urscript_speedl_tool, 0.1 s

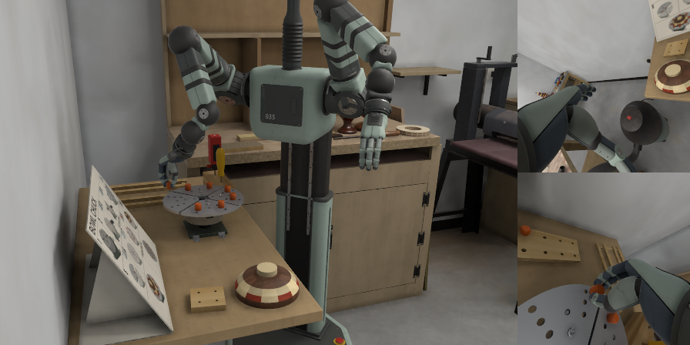R -274 503 1396, -1 100 0, -79 -1 62, 12, tips 13 25 104, 20 50 105, 5 50 106, -9 36 47. L 259 336 1089, 1 100 0, 28 0 96, 81, tips 13 31 88, 18 -110 90, 4 -111 90, -11 -111 88. Base. Camera 654, 0 32 95, 100 -1 0

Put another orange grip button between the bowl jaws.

speedl(in_tool([-0.025, -0.031, 0.017, 0.01, -0.01, 0.09]), a=5) # right
rq_move(254) # right
set_thumb([-0.010, -0.038, 0.020]) # right
set_index([-0.001, 0.013, 0.005]) # right
set_middle([0.002, 0.019, 0.006]) # right
set_ring([0.000, 0.000, 0.000]) # right
speedl(in_tool([0.000, 0.000, 0.000, 0.00, 0.00, 0.00]), a=5) # left
rq_move(0) # left
set_thumb([0.000, 0.000, 0.000]) # left
set_index([0.000, 0.000, 0.000]) # left
set_middle([0.000, 0.000, 0.000]) # left
set_ring([0.000, 0.000, 0.000]) # left
set_base([0.000, 0.000, 0.00])
